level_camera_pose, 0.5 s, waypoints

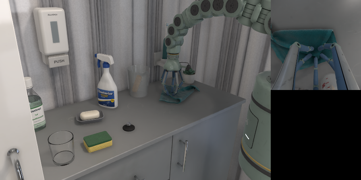R 199 511 1173, 1 100 -1, -100 1 -1, 32, tips 0 -22 192, 21 -7 191, 13 18 192, -13 18 191, -21 -7 191. Camera 535, 0 39 92, 100 0 0
R550628543501600499400501499032t500500500i500500500m500500500r500500500l500500500

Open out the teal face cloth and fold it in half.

R550631543501600499400501499032
